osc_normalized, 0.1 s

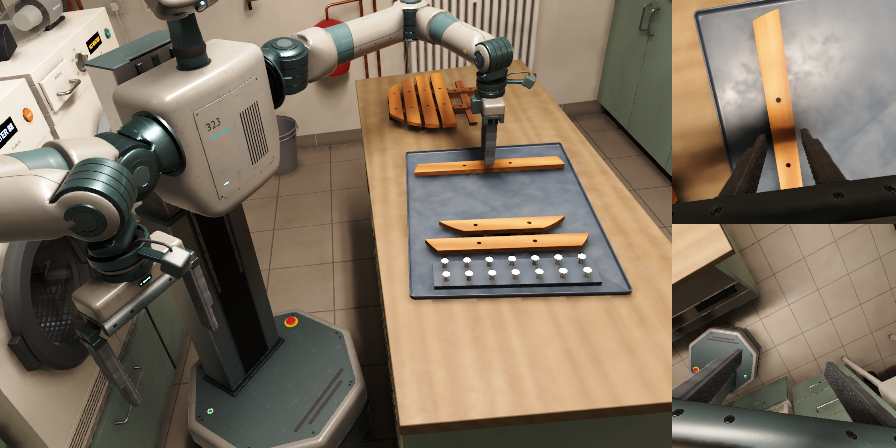R 402 -450 243, 0 0 -100, 0 -100 0, 128. L 479 492 55, 0 0 -100, 49 -87 0, 52. Base. Camera 901 -672 791, -51 62 -60, 82 56 -12

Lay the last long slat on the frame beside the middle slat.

[0.000, 0.000, 0.000, 0.000, 0.000, 0.000, -1.00, 0.001, -0.001, -0.044, 0.000, 0.000, 0.000, 0.18, 0.000, 0.000, 0.000]
